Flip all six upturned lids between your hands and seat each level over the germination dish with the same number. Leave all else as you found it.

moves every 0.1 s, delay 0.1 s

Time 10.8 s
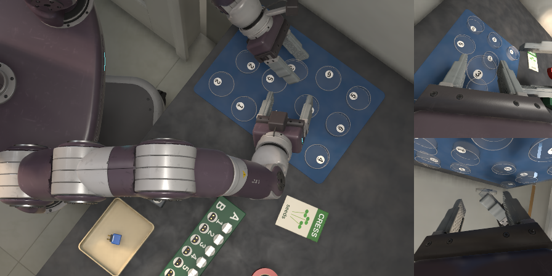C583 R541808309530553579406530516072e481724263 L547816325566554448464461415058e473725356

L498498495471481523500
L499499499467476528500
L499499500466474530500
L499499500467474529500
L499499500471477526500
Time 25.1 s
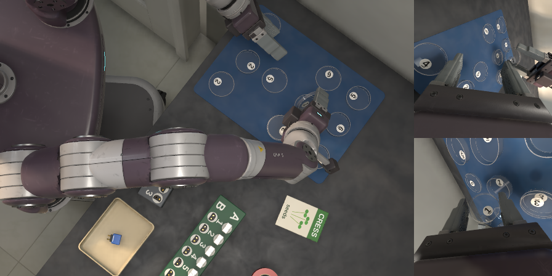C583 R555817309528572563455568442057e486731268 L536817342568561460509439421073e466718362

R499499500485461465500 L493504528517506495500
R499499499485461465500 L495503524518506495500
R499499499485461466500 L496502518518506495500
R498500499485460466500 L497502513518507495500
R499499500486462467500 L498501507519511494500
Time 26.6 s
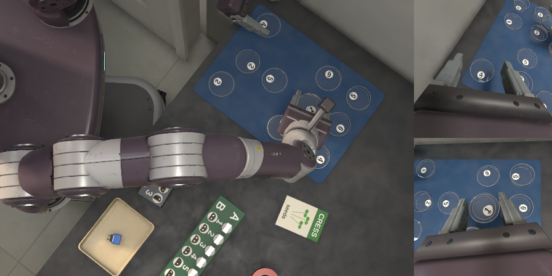C583 R554819310528572564591500459057e486733268 L533821358571566476469500405073e460721365

R499514503 L502513497501500500500
R499510501500500499500 L501511497
R499507500 L500510497
R499504499 L500508499
R498503498 L500507499
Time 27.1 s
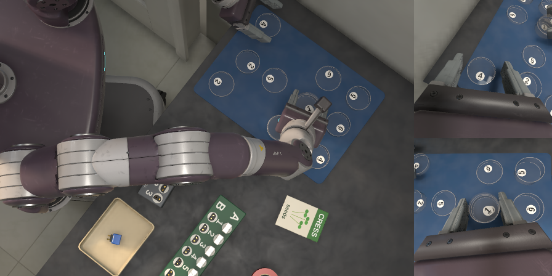C583 R554825311529571564591500460057e487738269 L534828356571566477469501405073e464726365

R498502498502500499500 L499505499
R498501498504500498500 L499502500500500499481
R499501498508500497500 L499501500
R499502499510500496500 L499500500500500500500
R499501499507500497500
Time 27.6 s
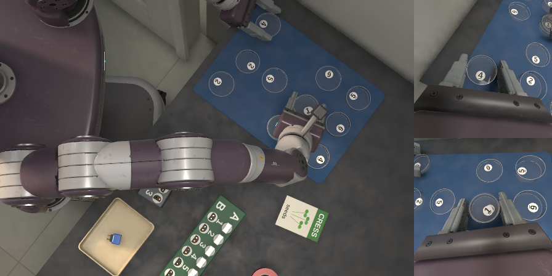C583 R554827311531565570591500460057e488740267 L534831356571566477469501405057e465729365

hold
hold
hold
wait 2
R499499500500500499506
hold
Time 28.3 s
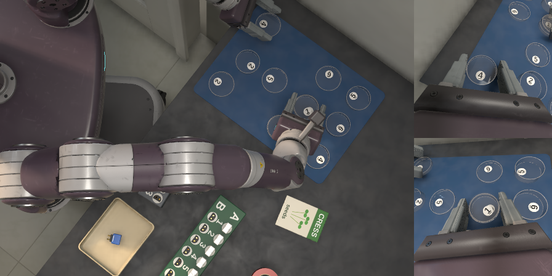C583 R554827310532561572591500460057e489742266 L534831356571566477469501405057e465729365

hold
hold
R499495500501501501500 L499495499499499500500
R499488500502502503500 L499487499497499501500
R497481500504504506500 L499484498493497502500
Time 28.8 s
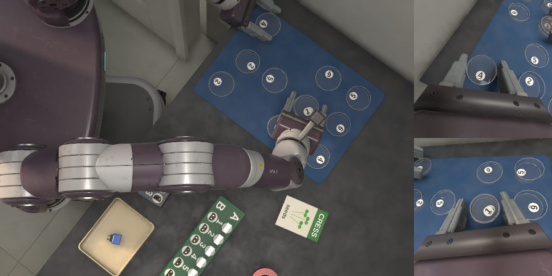C583 R554826311532561572591501459063e488742266 L534829356571566476469499405057e465728365

R493477500506507509500 L500489497488495503500
R485475499508509512500 L502491493484494504500
R475471499509510514500 L503491489483493505500
R472471499509510515508 L505489484483493505500
R475477499509509515500 L506489479483493506500
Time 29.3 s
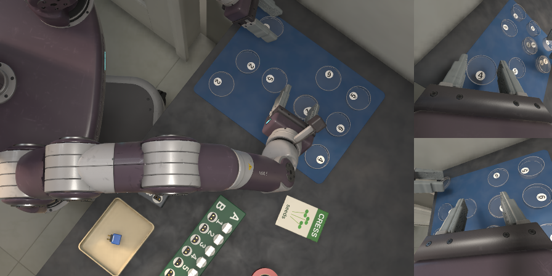C583 R546812310532557575581525447063e483731265 L536823352570564468481473406057e466724366

R483486499510512518500 L508490475483493506500
R492494500511517525500 L509490472483494506500
R497499500513522532500 L510490471483494507500
R499500500515527538500 L510491471483494507500
R499499500516530541500 L509492472483494507500
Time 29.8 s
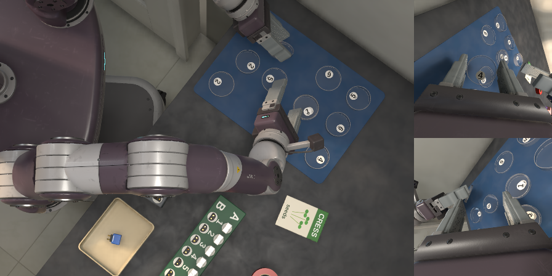C583 R540808310531555577529572437071e479724264 L542818336566560455500440420057e470722360

R499499500517530542500 L508492474483494508500
R499499500517530542500 L507493477484495509500
R499499500516530542500 L506495480484495509500
R499499500516530543500 L504496484484494509500
R499500500517530543500 L502496489484495509500
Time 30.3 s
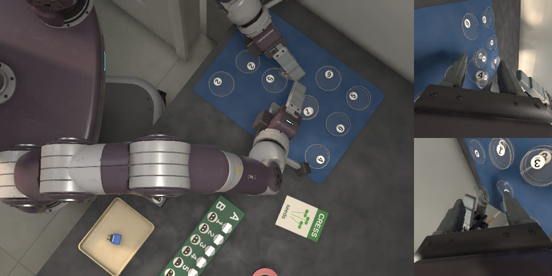C583 R540808310531555577445577468071e479723264 L546816325563556446518422440057e474723357

R499499500516529539500 L500497494483492512500
R499498500513525534500 L500498498481486517500
R499499500509517525500 L499499499484487515500
R499500500504508512500 L499499500492494507500
hold
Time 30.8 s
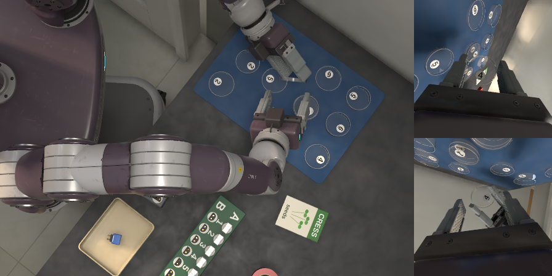C583 R540808310531555577406530516071e480723264 L546815323561553441547416472057e477723357

L499499500
hold
R501501504
R504506511
R506510517
R506511518499501500500
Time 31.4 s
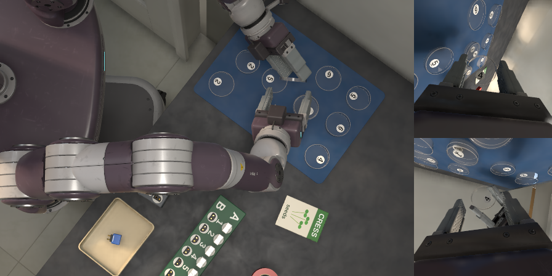C583 R541809312531556577406530516071e481724265 L546815323561553441546416472057e477723357

R505509515
R503507511499501500500
R502504506
hold
hold
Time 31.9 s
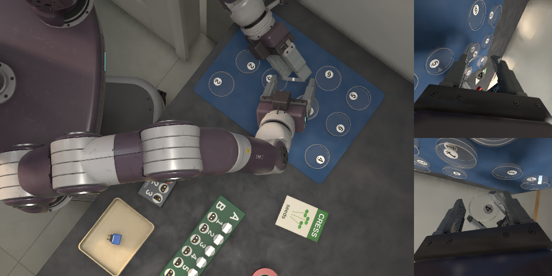C583 R544814320531557576406529517071e483729270 L546815323561553441546416472057e477723357

R499499500500501500483
R499499500
hold
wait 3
L499499500500500500516
hold
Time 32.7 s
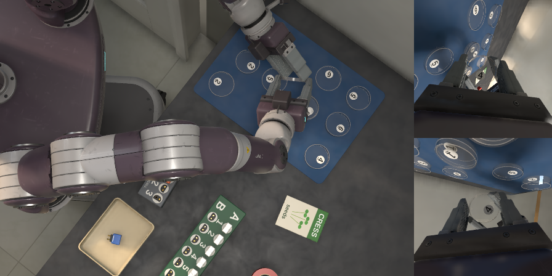C583 R544814320532557576406529517057e483728270 L546815323561553441546416472057e477723357

hold
hold
R498499498499499499500 L499498503501500499500
R498500495498498498500 L498495509502501498500
R500501491496495495500 L498495511505503496500
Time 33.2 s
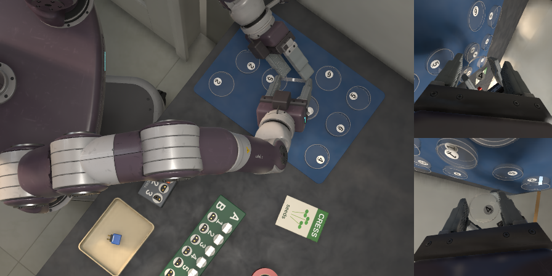C583 R544814319532557576406530516057e483728270 L546815324561553441546416471073e477723357

R502501485493492491500 L499497507510507492500
R506502476490490489500 L502499504513509490500
R511502466489489488500 L504499503513509489500
R516501458490488488500 L507500503513509489500
R519501453490488489500 L509501502514509490500
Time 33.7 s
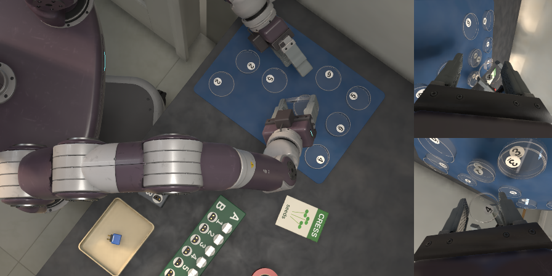C583 R548815306530563571413548494057e484729265 L547814327561555443526418449073e476722359

R520501453490488489500 L511502501514509490500
R519501456490488489500 L513502501513509490500
R516500463490488489500 L513503501513509490500
R511500474490487489500 L513504500513509490500
R506500485489482484500 L514503500514509490500
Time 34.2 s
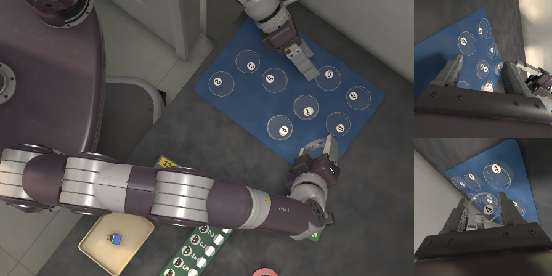C583 R558816283528570566429561464057e487735253 L555816328562558447500432427073e478725358

R502499495488473476500 L513503500514510490500
R500498499487466470500 L512503500513510490500
R499499501486462466500 L512503499513509490500
R499499501486461465500 L510502499513509491500
R499499500486461465500 L508502499514510491500
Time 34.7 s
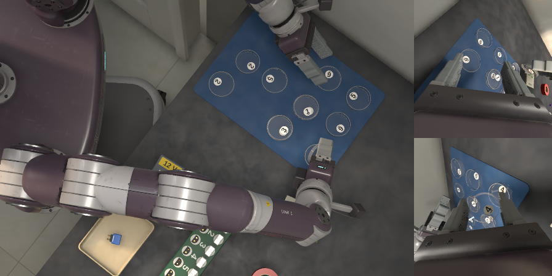C583 R560816281527572564499566425057e488737252 L562818328563559450474455414073e481730357

R498499500485460465500 L506501500514510491500
R499499500485460465500 L503501500513510491500
R499499500486461466500 L501500501515512489500
R499499500487463468500 L500499501518516486500
R499499500490472476500 L499499500515514489500
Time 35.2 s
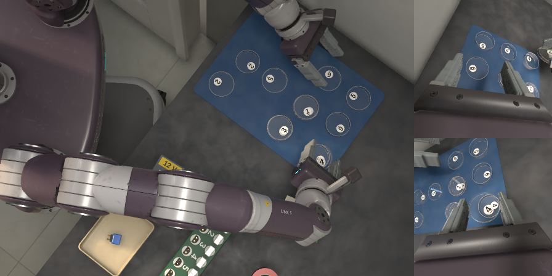C583 R560816281527572563586511451057e487737252 L565819328563561453446492416073e481732356

R499499500495486488500 L499499500508507494500
L499499500
hold
hold
R498507505501501500500 L502506498
R498514508 L504512496
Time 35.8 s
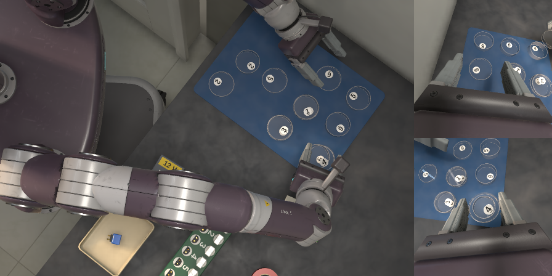C583 R560817281527572564592500461057e487738252 L565819327564561453440501420073e481734356

R499516507501500500500 L505514495
R500514504 L504512496
R499510502 L502511497
R499507501 L501510497
R498505499 L501508498
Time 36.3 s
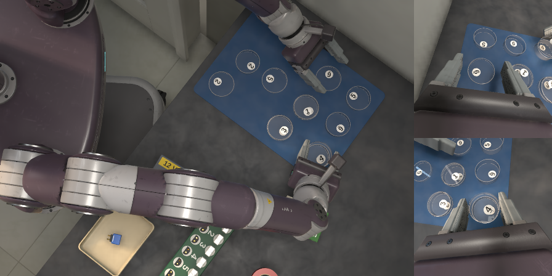C583 R560824283527571564592500461057e489743253 L568827325563561453440500420073e484740354

R498503498 L500507499
R498501498502500499500 L500505500
R498501499504500498500 L499503500499500500482
R498502499508500497500
R499502500510500496500
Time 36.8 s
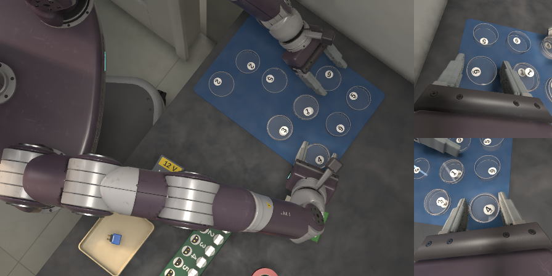C583 R559826283528568568592500461057e490745251 L568830325563561452440500420057e485743354

R499501500507500497500
L499499500500500500497
R499499500
hold
R499499500500500500506
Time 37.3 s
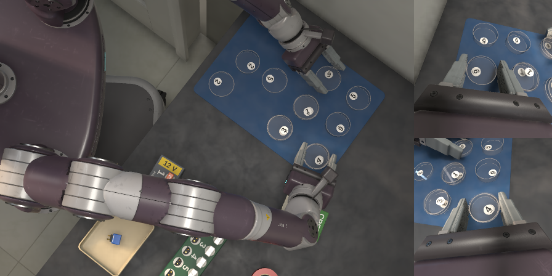C583 R559827283530561573592500461057e490748249 L568830325563561452440499420057e485743354

hold
R499498500 L499498500
R499491500501502501500 L499491500499499501500
R499483502502503503500 L499485500497497502500
R497475511504506508500 L499487500493493504500
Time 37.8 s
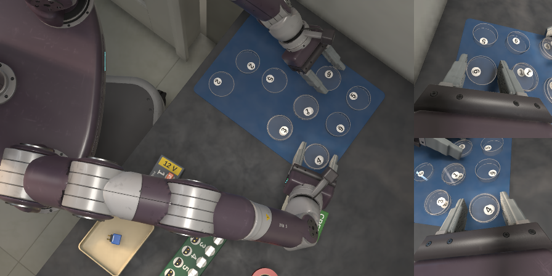C583 R559826282531561573592501460063e490747249 L568829325563561453441499419057e485741354

R494470521507510512500 L499493500488490507500
R492467533508511513500 L499494500486490509500
R491467540508511514508 L498492499486490509500
R491474536508510514500 L497490497487489508500
R493482526508511515500 L495489496487489508500
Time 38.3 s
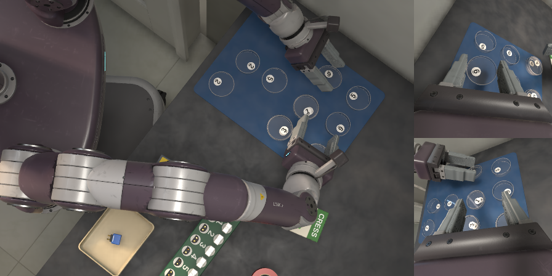C583 R556810296531558575581525447071e485733257 L568824324564559451457474413057e485737355

R496490513510516521500 L494490495487490509500
R498496504512521528500 L494489494487490509500
R499499500514526534500 L493489493487490508500
R499499500516529539500 L492491493486490508500
R499499500516531541500 L492491494486490509500
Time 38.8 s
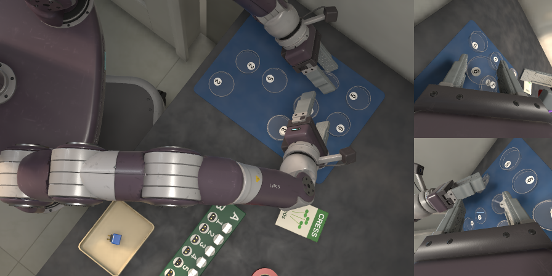C583 R555805303531557576528571435071e484729260 L565818321565557449484445418057e482732353

R499500500516531541500 L492492494487490509500
R499499500517531541500 L493493494487490509500
R499499499517531541500 L494494495486490509500
R499499500516531541500 L496496497486490509500
R499499500516531541500 L497497498485489511500
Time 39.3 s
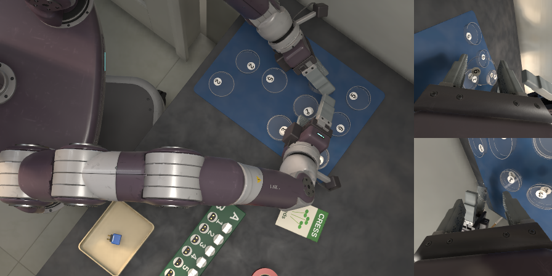C583 R554805303531557576444576467071e484729260 L562815318565555448508426433057e481729352

R499499500515528537500 L498498499478483517500
R499499500512523531500 L499499500472478522500
R499499500507513518500 L499499500481485516500
L499499500
R499499500
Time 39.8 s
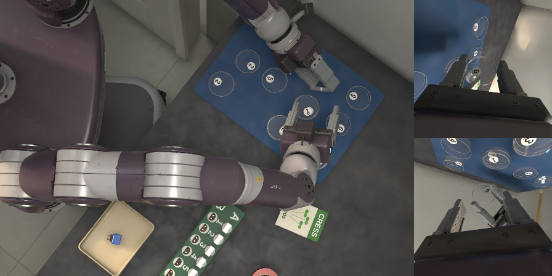C583 R554805303531557576406530516071e484729260 L561815318565554447546416471057e482728352

hold
R499499501500500500500
R500502504
R502505507
R504508512499501500500 L499499500499500500500
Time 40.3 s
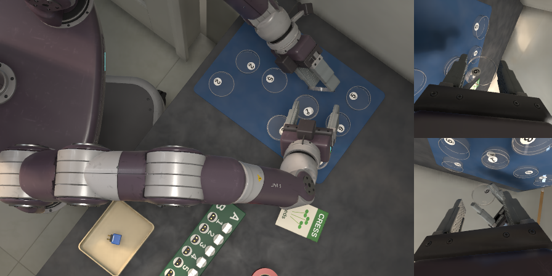C583 R555806304531557576406529516071e485729261 L561815318565554447546416471057e482728352

R506511516
R506512518
R505512517
R504509513500501500500
R503505508
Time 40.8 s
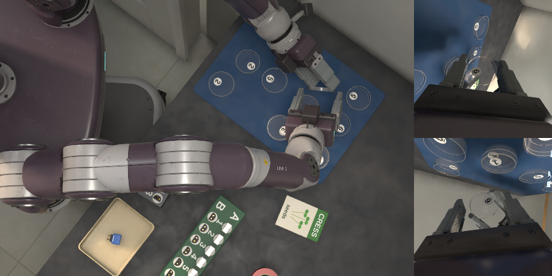C583 R558813313531558576406529517071e488735266 L561815318565554446546416472057e482728352

R501502504 L499499500
hold
hold
R499499500499500500483
hold
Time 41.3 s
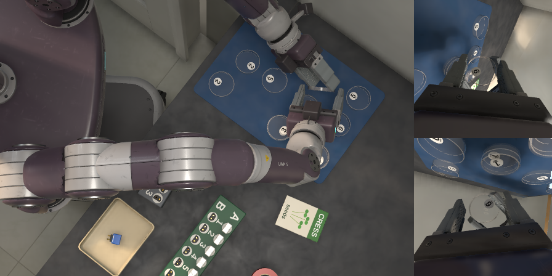C583 R559814314532558575406529517070e489737267 L561815318565554446546416472057e482728352

hold
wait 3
L499499500500500500517
hold
hold
hold
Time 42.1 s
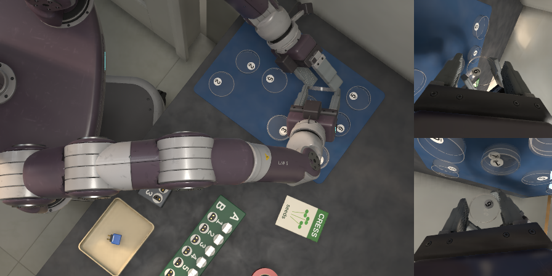C583 R559814314532558575406529517057e488737267 L561815318565554446547416472074e482728352

R498499498500500499500 L498498503501500499500
R498500495499499498500 L497495509503501498500
R501501490495496495500 L496494511506504497500
R505502485491492492500 L495497508510508494500
R513503479489489490500 L493499505513510492500
R522503474489488490500 L488501505514511492500
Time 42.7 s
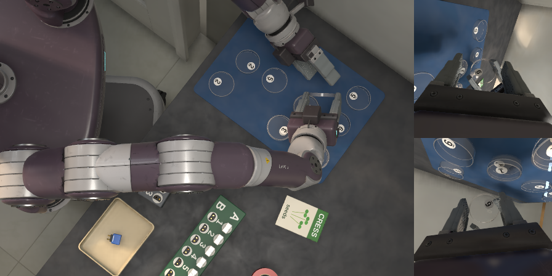C583 R560815310531561573407537509057e489737265 L560813322565555447540417462074e480726354

R525502474489489489500 L483502505514511492500
R521501480489489489500 L480503505513511492500
R513500487488485485500 L477504505513511492500
R505500495488477478500 L475505504513511493500
R501499500488470472500 L475505504513512493500
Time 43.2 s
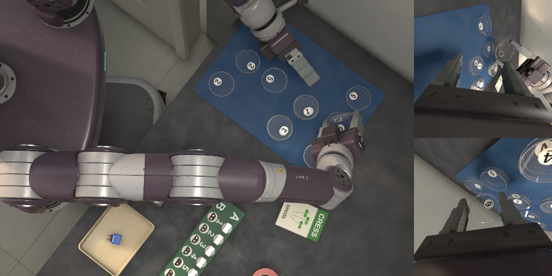C583 R572816298528570565423557471057e493747261 L549815325562559449514427433074e474722356

R499499501487465468500 L476506503514512493500
R499498500485463465500 L478506502513512492500
R499499500485462464500 L481505502513512492500
R498499500485461464500 L485503502513512493500
R499499500485462465500 L489502501513512493500
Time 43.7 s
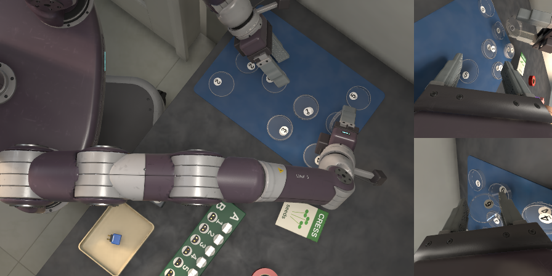C583 R572816298528570565495569428057e493747261 L539818326560563450490445417074e469721356

R499499500485462465500 L493502500515516490500
R499499500485461465500 L497500500519521486500
R499499500486463466500 L499500500522524483500
R499499500488467469500 L500499500522525481500
R498499500491476478500 L499499500517519485500
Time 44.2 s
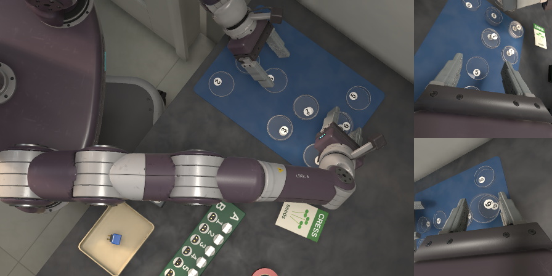C583 R572816298528570565579521443057e493748261 L536819327558566451451480415074e466722356

R499498500495489490500 L499499500508509493500
hold
L499499500
hold
R498503503501500500500 L499502498
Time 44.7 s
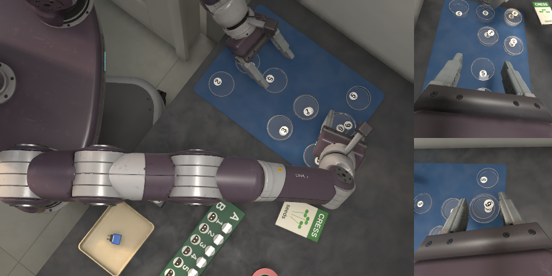C583 R572816298528571565592500460057e493748261 L536819327558565451435500424074e465723356

R497510507502500499500 L501509495
R498514508 L502513494
R500514506 L503513494500500499500
R500512503 L501512495
R499509501 L500511497
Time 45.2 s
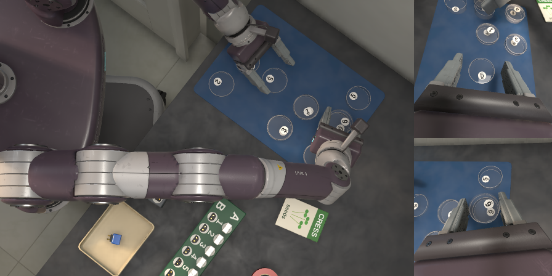C583 R572823302529569566592500460057e494753263 L537826324558565451435501424074e468728354

R498505499 L500509498
R498504498 L500508498
R498502498501500500500 L500506499
R498501498503500499500 L499504500
R498501498506500497500 L499502500500500499481
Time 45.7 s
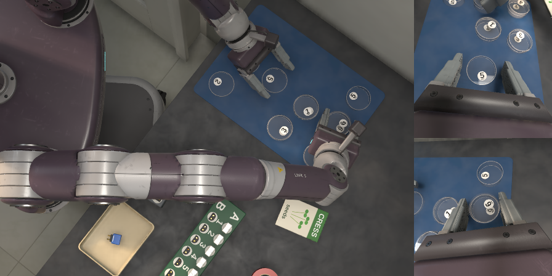C583 R571826301529568567592500460057e494754262 L538830323558565451435500424074e470731354

R498502499510500496500
R499502500509500496500
hold
hold
L499499500500499500497
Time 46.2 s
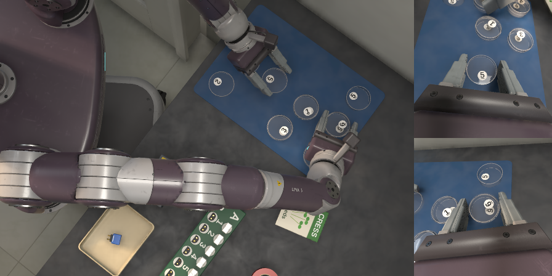C583 R571827301532559574592500460058e494757260 L537831323558565451435501424058e470732354

hold
hold
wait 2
R499499500501500500510
R499499500501500500506
hold
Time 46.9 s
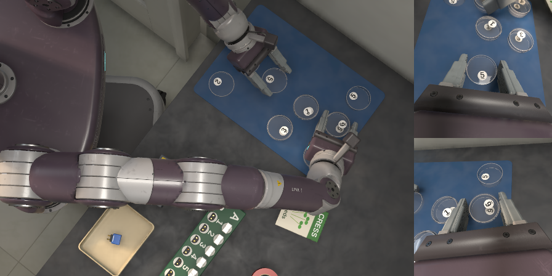C583 R571827301532558575592500460066e494758259 L537831323559565452436501423057e470732354

hold
R498498500 L499497500499500500500
R499491500500501501500 L499491500498499501500
R499484499501503504500 L499485500497497502500
R495480494504506508500 L498487501493494505500
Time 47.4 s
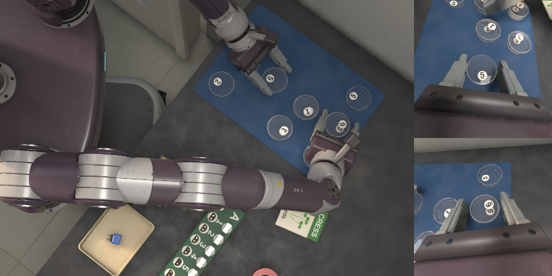C583 R571823300532558574591503458063e494755259 L537827323559564451437498422057e469729354

R490479488506509512500 L496491502489491507500
R482471483506511514500 L494491504487489508500
R472464482507511515508 L494486506487488508500
R462462490507510515500 L492482508487489509500
R458467502506510515500 L492479509487489509500
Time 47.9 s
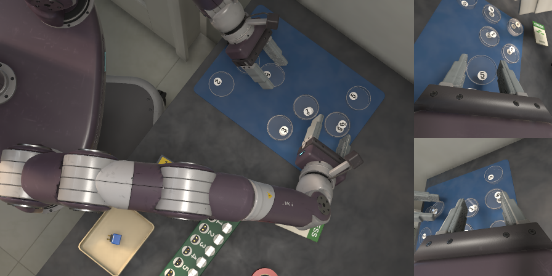C583 R559808293533557575577531444071e485735255 L535821326559562448457470415057e467724356

R462482521506510515500 L496476511487489509500
R471497535507510516500 L503475510487490509500
R486507533507510516500 L514480505487490509500
R497511524507511517500 L523487499486490509500
R501507512510517524500 L527495493486490509500
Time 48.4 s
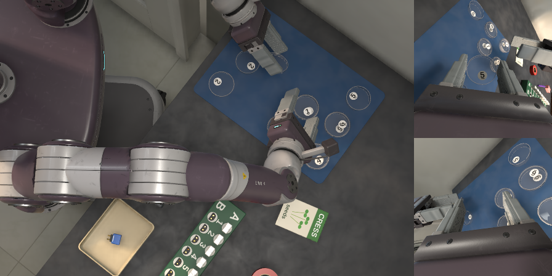C583 R547806306532557576554555436071e479726261 L538810329560559446479446418057e465718359

R500501503513524532500 L526501489487489509500
R498498500515528537500 L522505487487489509500
R498499500517530540500 L518507487487490509500
R499499500517531541500 L514507489487490509500
R500499499516531542500 L511506490487490509500
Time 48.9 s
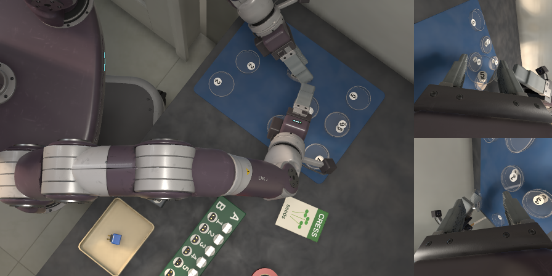C583 R548807308531557576466582453071e481726263 L551813323560556443508424435057e476724357

R499499500517531542500 L507504493486490509500
R498499500517531541500 L504503495486489510500
R499499500515529539500 L501501498482485515500
R499500500514526535500 L499499499480483519500
R499499500509516521500 L499499500487489513500
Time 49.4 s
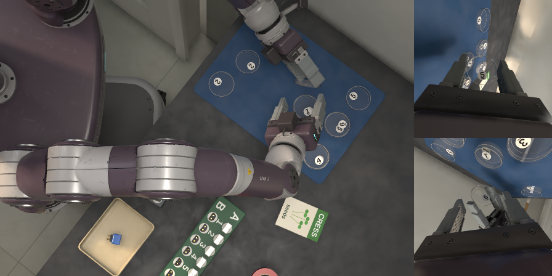C583 R548807308531557576407536511071e482726263 L554815320562553442542415468057e480726355

L499499500495496504500
hold
R499499500 L499499500
R500500501
R503505508499500500500
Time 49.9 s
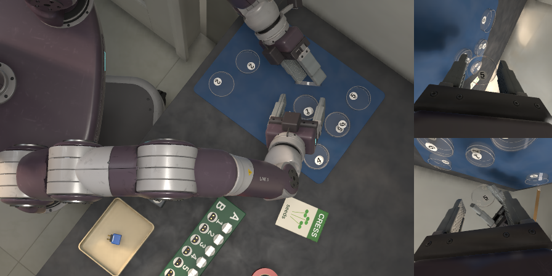C583 R548807308531556576406530516071e482726263 L554815320562553441547416473057e480726356

R505510516
R506512519499500500500
R506511517498501500500
R504509513498501500500
R503506508498501500500
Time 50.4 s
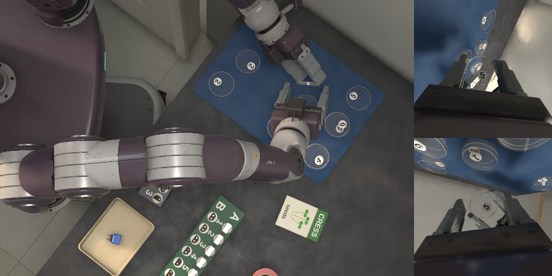C583 R551813316531559575406530516071e485730268 L554815321562553441546416473057e480726356

R501503504
hold
hold
R499499499500500500483
hold
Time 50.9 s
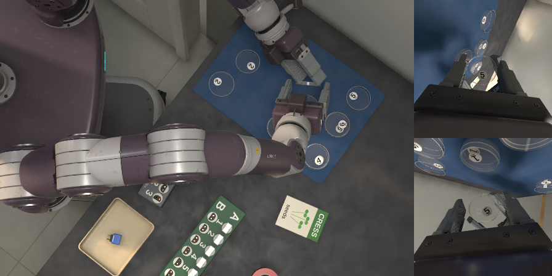C583 R552814317531560574406529516057e485732269 L554815320562553441546416473057e480726356

R499499500
hold
hold
hold
L499499500500500500516
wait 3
